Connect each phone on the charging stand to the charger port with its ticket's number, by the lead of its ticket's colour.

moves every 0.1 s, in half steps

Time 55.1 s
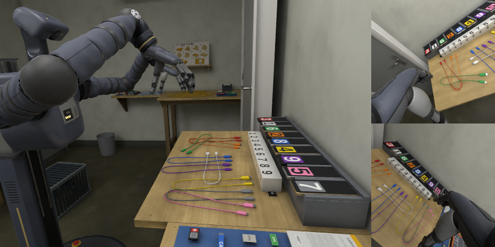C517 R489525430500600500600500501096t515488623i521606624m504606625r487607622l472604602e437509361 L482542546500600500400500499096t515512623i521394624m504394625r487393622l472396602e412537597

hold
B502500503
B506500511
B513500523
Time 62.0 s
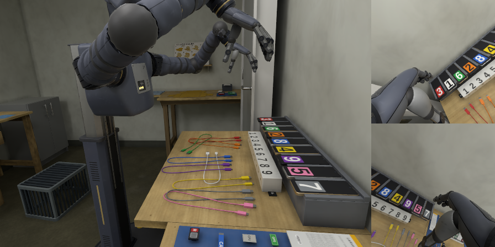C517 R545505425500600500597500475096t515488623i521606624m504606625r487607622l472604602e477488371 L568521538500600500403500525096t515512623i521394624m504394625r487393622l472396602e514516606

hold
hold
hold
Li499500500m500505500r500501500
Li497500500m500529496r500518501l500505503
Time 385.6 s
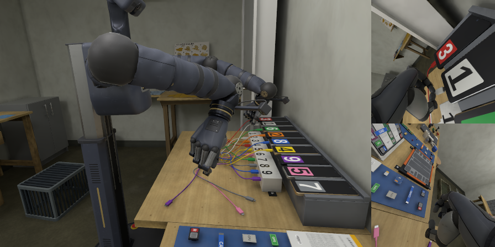C517 R513572384483598508457500410009t518530606i518564607m506543574r490540566l478539560e469502361 L580590535472596502500502400000t515460608i519448610m507454562r489456556l478458551e533514551

L496498500
L494498499501492503500
L496498500503486507500t507474478i507526476r500500499
L497498498501490505500t506476480i506524478
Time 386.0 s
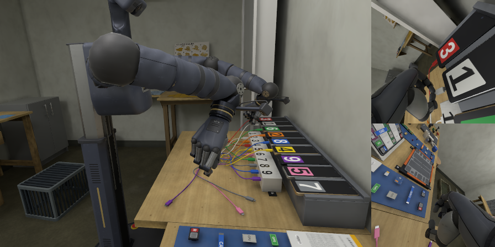C517 R513573383483598508457500410009t518530606i518564607m506543574r490540566l478539560e469502361 L580590534470595501506503400000t515460608i519448610m507454562r489457556l478458551e533515550

L498498499
hold
hold
hold
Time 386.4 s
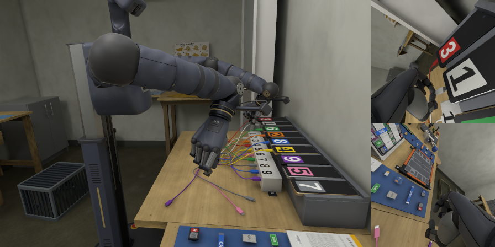C517 R513573383483598508457500410009t518530606i518564607m506543574r490540566l478539560e469502361 L579590534470595501507503400000t515460608i519448610m507454562r490457556l478458551e533515549

hold
L501500503501496498500
hold
L502500501500498500500
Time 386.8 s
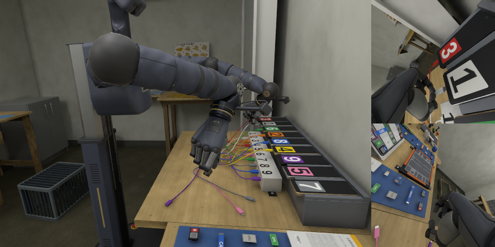C517 R513573383483598508457500410009t518530606i518564607m506543574r490540566l478539560e469502361 L580590535470596500509503400000t515460608i519448610m507454562r490457556l478458551e533515549

L504500500
L505500499
L508500498
L510500499t507474477i507526475
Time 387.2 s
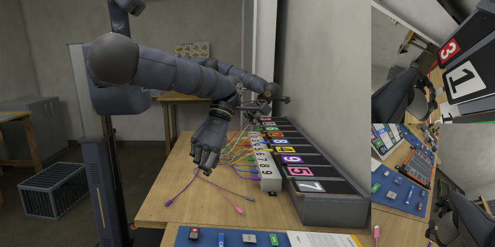C517 R513573383483598508457500410009t518530606i518564607m506543574r490540566l478539560e469502361 L580590535470595500509503400000t515460608i519448610m507454562r490457556l478458551e532516548

L510500499t507473476i507527474
L510500499500500500500
hold
hold
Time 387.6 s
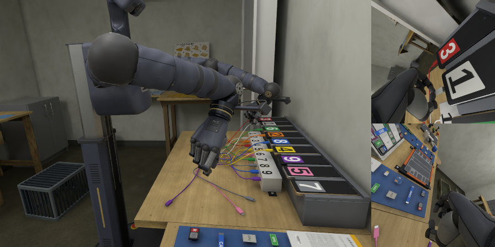C517 R513573384483598508457500410009t518530606i518564607m506543574r490540566l478539560e469502361 L580590535469595500509503400000t515460608i519448610m507454562r490457556l478458551e532517546

L507498500505500499500
L507498500509500496500
L508498498511500497500
L508498498511502497500
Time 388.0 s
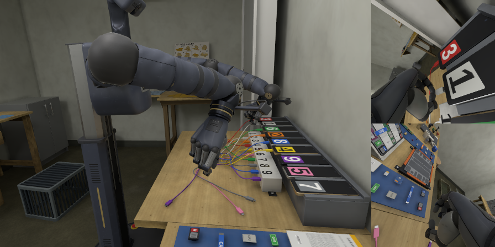C517 R513573383483598508457500410009t518530606i518564607m506543574r490540566l478539560e469502361 L580590535471595506509510401000t515460608i519448610m507454562r490457556l478458551e532517544

L510500499511502497500
L510500499510500499500
hold
hold
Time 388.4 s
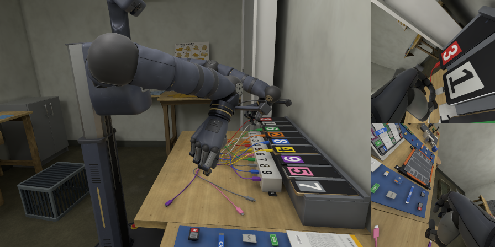C517 R513573383483598508457500410009t518530606i518564607m506543574r490540566l478539560e469502361 L580590535471595512509515402000t515460608i519448610m507454562r490457556l478458551e532519540

hold
L512500500
L514500499497500498500
L515500498496500500500
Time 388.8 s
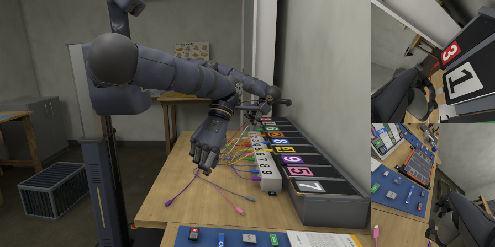C517 R513572384483598508457500410009t518530606i518564607m506543574r490540566l478539560e469502361 L581590535471595511510514401000t515460608i519448610m507454562r490457556l478458551e532519540

L516498500496500500500
hold
L514498499498502499500
hold
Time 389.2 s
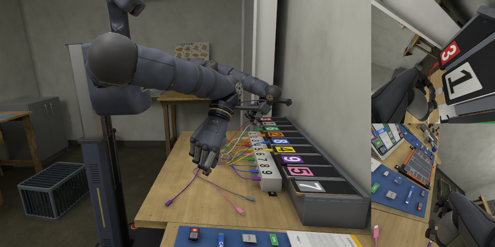C517 R513572384483598508457500410009t518530606i518564607m506543574r490540566l478539560e469502361 L581590535471595509509512401000t515460608i519448610m507454562r490457556l478458551e531519540

hold
hold
L512498500
L514498499
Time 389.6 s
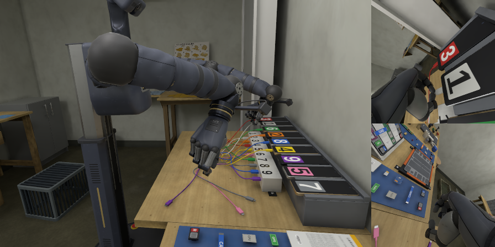C517 R513572384483598508457500410009t518530606i518564607m506543574r490540566l478539560e469502361 L582590535470595509509512401000t515460608i519448610m507454562r490457556l478458551e531520540

hold
hold
L514498499
hold
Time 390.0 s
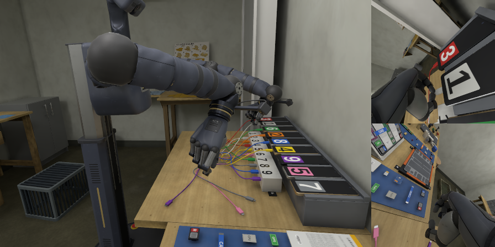C517 R513572384483598508457500410009t518530606i518564607m506543574r490540566l478539560e469502361 L582590535470595509509512401000t515459608i519448610m507454562r490457556l478458551e531520539

R504502500500502500500 L512498500t508473477i507527475
R500506504500510500500t500504499i500497499m500500499r500500499l501500499 L502498501t506480483i505520482m499501503r500501502l500501501
R493512512500518500500t500501500i500498500m500500501r501500500l501500500 L491500504500498500500t504494494i502504493m499500504r500502505l501502505
R482518522499534502500t500505498i500496499m500500499r500500499l500500499 L488500504t503507498i499491497m500501509r501504507l501502508
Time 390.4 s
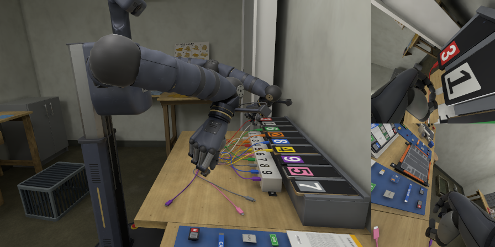C517 R512574385484598510448500415006t518532606i518562607m506543574r490540566l479539559e470502361 L581590535471595509510512401000t516460607i520447608m506455566r490458559l478460554e532518542

R473524530500548500500t500499500i500501501m500500501r500500501l500500501 L489498503502500501500t502509500i498489499m500500506r500502507
R465526535500556500500i500501501 Lt501510501i498490501m500500505
R463528538502560501500 L496496500500502500500t500504500i499496501m500501504r500500502l500500502
R465530539502562501500t500499501e492510498 L496490500495508497500i500500501m500501503r500500502
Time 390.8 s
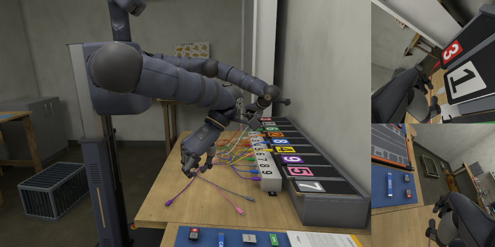C517 R505580394490598516417500444007t518532606i518563608m506543574r490540566l479539560e470506361 L580589535471595509508512401008t518469607i518437608m506456574r490460565l478461559e532517544

R465532539500564500500e485510494 L492482502491516492500i500501500
R464530541500562500500l500500499e478514489 L484472511487522490500t500499500
R464528541502560501500e474514489 L473464519484526488500
R465528539502562501500e469512489 L457468537487514490500
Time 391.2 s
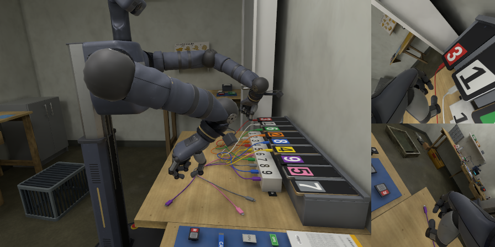C517 R498587403497598519401500488007t518531607i518563608m506543574r490540566l479539559e466508360 L576583538480598504493502400006t518468606i518438608m506456574r490460566l478461560e532506560

R465528539501562498500e461512488 L443476559493498496500
R465528539501560498500e456510488 L434482579497488501500
R466528538500558500500 L426482593499482502500
R473526530502550501500 L421482597499480502500
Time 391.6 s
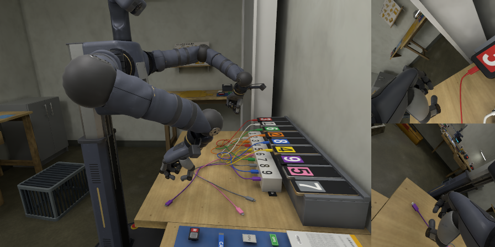C517 R491593410505598518404500528007t518531607i518563608m506543574r490540566l479539559e458510357 L563579553482598500501500400006t518468606i518438608m506456574r490460566l478461560e525499583

R480524521502540501500 L421482597499480502500
R488522512500530500500 L421482597501480503500
R495522504501522498500 L422484595501480503500
R499514502501514498500 L427484591502482501500
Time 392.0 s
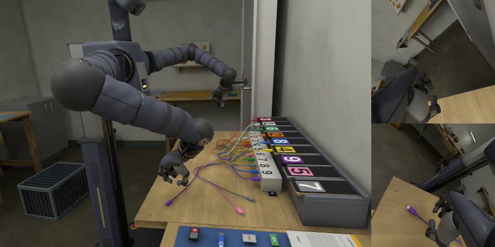C517 R489598413510598517414500552007t518531607i518563608m506543574r490540566l479539559e453512356 L544575577482598496517500402006t518468606i518438608m506456574r490460566l478461560e510497605

L432484583502484501500
L448488564501488503500e438498549
L465494542501490503500
L483496520
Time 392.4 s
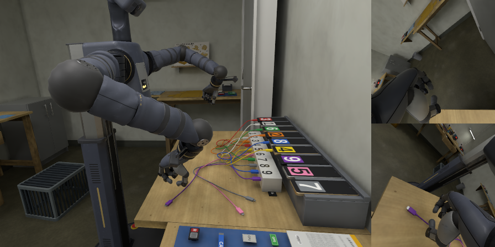C517 R489598413510598516415500553007t518531607i518563608m506543574r490540566l479539559e452512356 L534573589482598495525500403006t518468606i518438608m506456574r490460566l478461560e496497617

hold
hold
hold
R494510494500502500500
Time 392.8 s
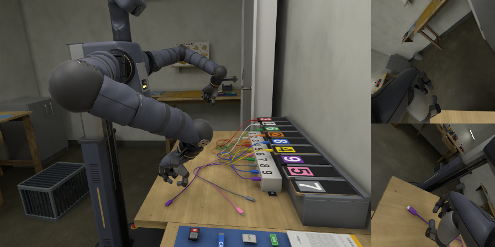C517 R489599413510598517415500553007t518531607i518563608m506543574r490540566l479539559e452512356 L534573589481598495526500403006t518468606i518438608m506456574r490460566l478461560e495497618

R489524487499504502500
R486542480499506502500
R487554483500506500500
R492544490
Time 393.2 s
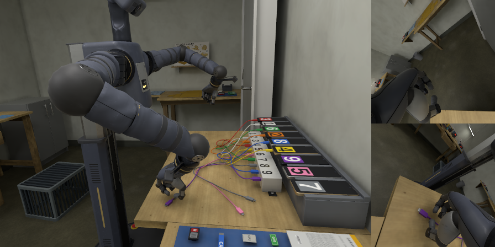C517 R486608410510598516417499556007t518531607i518563608m506543574r490540566l479539559e452514356 L534573589481598495526500403006t518468606i518438608m506456574r490460566l478461560e496497618

R499524497
R500508500
hold
hold
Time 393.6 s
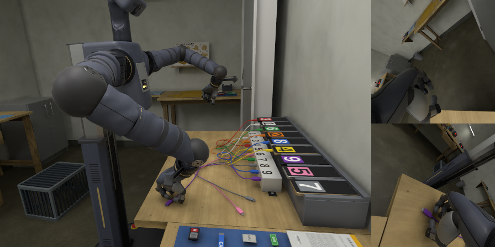C517 R486610409510598516417500556007t518531607i518563608m506543574r490540566l479539559e453515356 L534573589481598495526500403006t518468606i518438608m506456574r490460566l478461560e496497618

Rt500504500i500496500
Rt500505500i500495500
Ri501495500
Ri501495500
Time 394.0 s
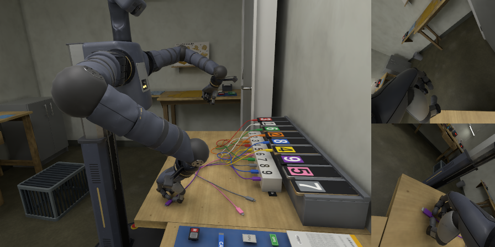C517 R486610409510598516417500556000t518536607i519558608m506543574r490540566l479539559e453515356 L534573589481598495526500403006t518468606i518438608m506456574r490460566l478461560e496497618

Rt500501500i501495500
Rt500501500i500495500
Rt500502500i500495500
Rt500503500
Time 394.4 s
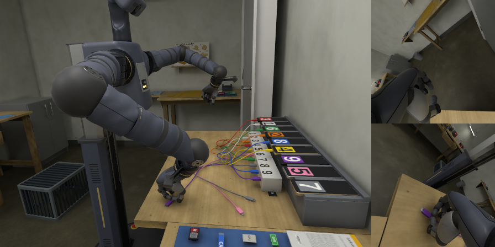C517 R486610409510598516417500556000t518537607i519552609m506543574r490540566l479539559e453515356 L534573589481598495526500403006t518468606i518438608m506456574r490460566l478461560e496497618

Rt500504499i500498499
Rt500504498i501495497m500500499r500500499
Rm500500498r500500498l500500499
Rt501505497i502494496m500500497r500500497l500501498
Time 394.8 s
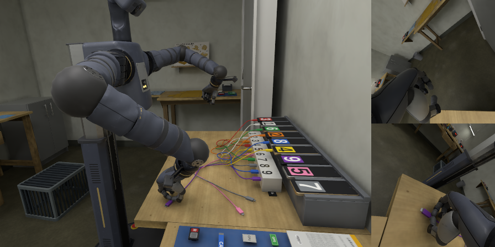C517 R486610409510598516417500556000t517538607i519552609m506543573r490540565l478539559e453515356 L534573589481598495526500403006t518468606i518438608m506456574r490460566l478461560e496497618

Ri502493496m500500497r500500497
Rt501506496m500500497r500500497l501501498
Rt501507496i500492495m500500497l501500498
Rt501508495r500501498l500500498
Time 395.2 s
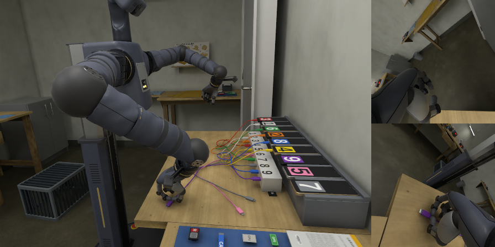C517 R486610409510598516417500556000t518538607i522551608m506543569r490540562l479540556e453515356 L534573589481598495526500403006t518468606i518438608m506456574r490460566l478461560e496497618

Rt501509495i499492495m500501498r500501498l500500498
hold
Rt501510494i500490493m500501498r500501498l500501498
hold
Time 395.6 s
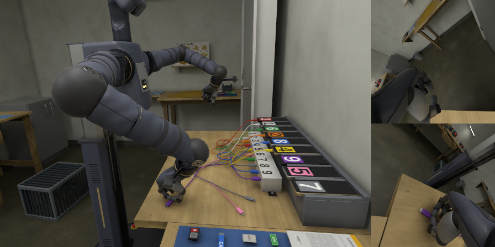C517 R486610409510598516417500556000t517538607i520551608m506545567r490542559l478541554e453515356 L534573589481598495526500403006t518468606i518438608m506456574r490460566l478461560e496497618

hold
Rt502512493i502489492m500500498r499501498l500500499
R500496500
R500482500t502513492i502488491m500500498l500500499
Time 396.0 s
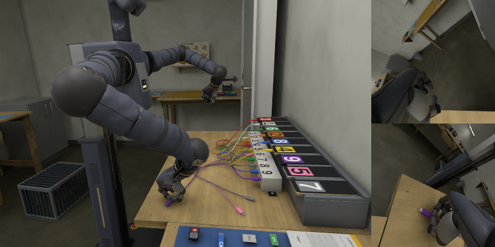C517 R486609409510598516417500556000t517538607i519551608m506545565r490543557l478541552e453515356 L534573589481598495526500403006t518468606i518438608m506456574r490460566l478461560e496497618

R502462501500498500500
R506444501500492500500
R515438502500482500500e501484498
R526456504500468500500t502515491i503486490m500500499r500500499l500501499e535488504
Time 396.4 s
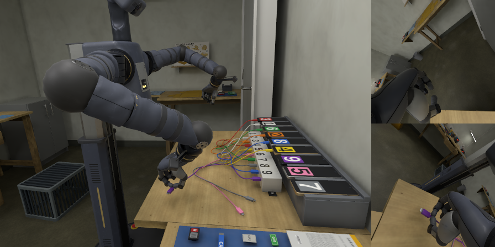C517 R487599410510598517414500550000t517538607i519551608m506545564r490543557l478541552e450512356 L534573589481598495526500403006t518468606i518438608m506456574r490460566l478461560e496497618

R537476508500456500500t502516490i503485489e567494512
R546486509500446500500l501500500e582498519
R549488508500442500500t503517489i504484488m500500501e588494525
R549486508500442500500r500500501e583492529
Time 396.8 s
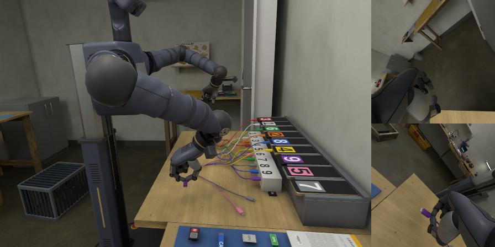C517 R496595411503598519401500514000t517538607i519551608m506545563r490543556l478541552e467511360 L534573589481598496526501403006t518468606i518438608m506456574r490460566l478461560e496497618

R548484510498444499500i504484487e577496532 Le499504502
R545486511498444499500t502514492i503487491m500500499r500500499e572496536
R548488510500442500500r500501499l500500499
R551488512500442500500
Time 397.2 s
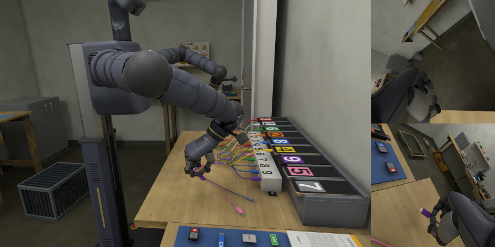C517 R508591414493598518406500466000t517538607i519551608m506545563r490543556l478541551e482510367 L534573589481598495526500403006t518468606i518438608m506456574r490460566l478461560e495497618

R554488516500444500500
R559490522498446499500
R568492527498446499500
R574496532500446500500
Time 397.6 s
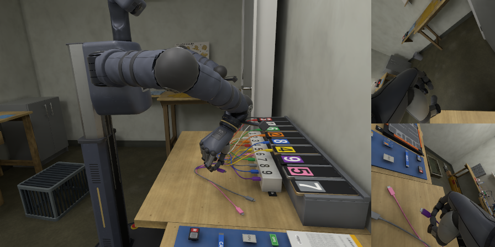C517 R520589418487598514425500434000t517538607i519551608m506545563r490543556l478541551e496509378 L534573589481598496526500403006t518468606i518438608m506456574r490460566l478461560e496497618

R578498537500448500500t502515490i503486489e560492566
R579498540498450499500e557490569
R579496540499450497500t503518488i504483487
R577498539501452498500t503520486i504481485
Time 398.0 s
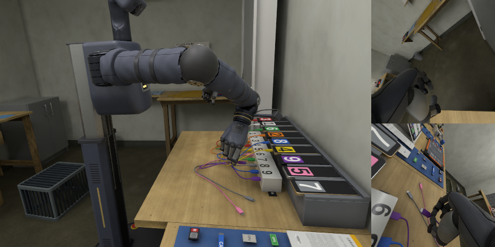C517 R539589427482598508460500408000t517538607i519551608m506545563r490543556l478541551e509507392 L534573589481598495526500403006t518468606i518438608m506456574r490460566l478461560e495497618

R576500536501454498500t504523483i505479482
R574504528501462498500t505525481i506477480
R571508517501474498500i506477479
R560510505500486500500t505526480
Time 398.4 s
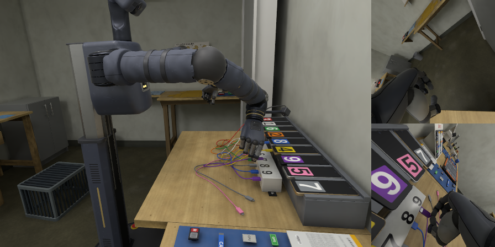C517 R555590432481598503484500401000t517538607i519551608m506545563r490543556l478541551e515508405 L534573589481598495526500403006t518468606i518438608m506456574r490460566l478461560e496497618

R546508497t505527479i506476478
R525506497499498497500t505525480i506477479
Rt504522484i505480483m500501499r500500499l500501499
R498500499t503518488i504483487m500501498r500501498
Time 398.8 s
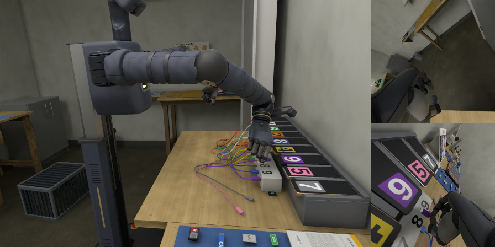C517 R559591431481598503485500401000t517539607i519551609m506545562r490543556l478542550e517510409 L534573589481598495526500403006t518468606i518438608m506456574r490460566l478461560e496497618

Rt502514491i503486490
Rm499500500
Rm500500501r500499500
R503500499502504501500
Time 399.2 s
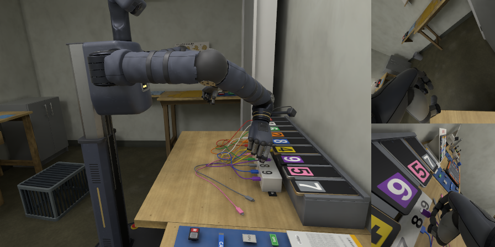C517 R560591431481598503485500401000t517538607i519551609m506545562r490543555l478542550e517510409 L534573589481598495526500403006t518468606i518438608m506456574r490460566l478461560e495497618

R505498499501512503500
R513498498500516504500
R523498497500512504500
R523498497501508503500
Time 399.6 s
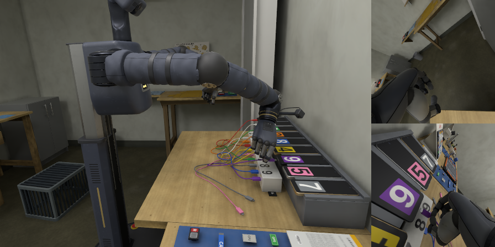C517 R563590431479598505476500403000t517538607i519551609m506546562r490543555l478542550e518512412 L534573589481598495526500403006t518468606i518438608m506456574r490460566l478461560e495497618

R515498498
R511500497
R512500496t503516490i504485489r500500501l501500501
R512500496t503519488i504483486
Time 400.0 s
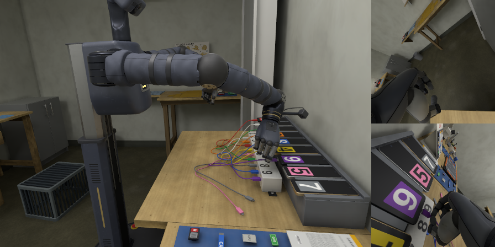C517 R564590430478597506474500403000t517538607i519551609m507546562r490543556l478542550e519513414 L533573589481598495526500403006t518468606i518438608m506456574r490460566l478461560e496497618

Rt504521485i505481483
Rt504523483i505478481
Rt505525480i506477478
Rt506527478i507475476
